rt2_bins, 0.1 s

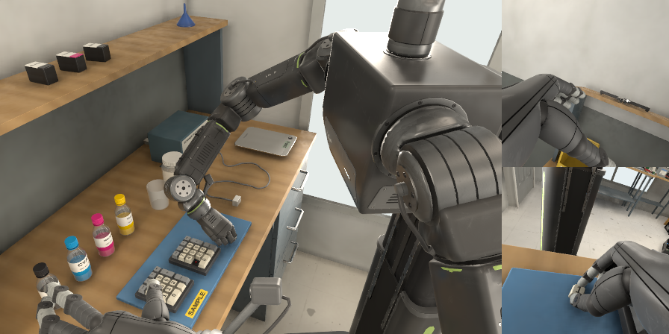R 318 -176 26, -29 -27 -92, -68 74 0, 4, tips 13 27 105, 13 50 106, 6 37 61, -8 34 54, -18 33 49. L 446 283 423, 51 -82 -26, -82 -38 -42, 81, tips 13 10 103, 18 -89 104, 3 -89 105, -11 -90 102, -24 -88 86. Base. Camera 323 513 732, -7 -82 -57, -100 6 3

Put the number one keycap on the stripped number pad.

0 128 128 128 128 128 128 255 128 128 128 128 128 128 128 128 128 128 128 128 128 128 128 128 128 128 128 128 128 0 128 128 128 128 128 128 128 128 128 128 128 128 128 128 128 128 128 128
